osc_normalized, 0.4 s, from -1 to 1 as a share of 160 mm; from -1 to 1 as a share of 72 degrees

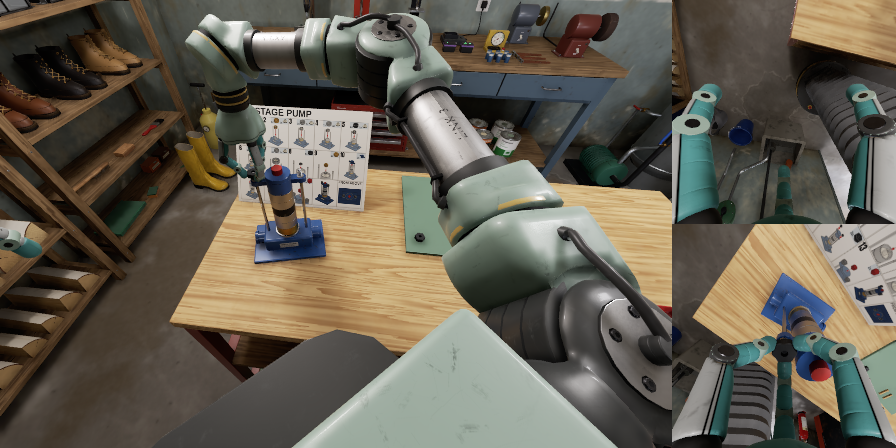R 606 -175 262, -1 0 -100, -43 -90 1, 23, tips 0 -18 146, 18 10 146, -17 10 146. L 438 216 395, 0 0 -100, 0 -100 0, 142, tips 0 82 147, 71 -41 147, -71 -41 147. Base. Head -35 48. Camera 91 -44 640, 55 -38 -74, -57 -82 0

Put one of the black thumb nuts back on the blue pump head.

[0.002, 0.000, 0.003, 0.001, 0.001, -0.132, 0.89, 0.000, 0.000, 0.000, 0.000, 0.000, 0.000, 0.000, 0.000, 0.000, 0.000, 0.000, 0.000, 0.000, 0.000, 0.000, -1.00, 0.000, 0.000, 0.000, 0.000, 0.000, 0.000, 0.000, 0.000, 0.000, 0.000, 0.000, 0.000, 0.000, 0.000]
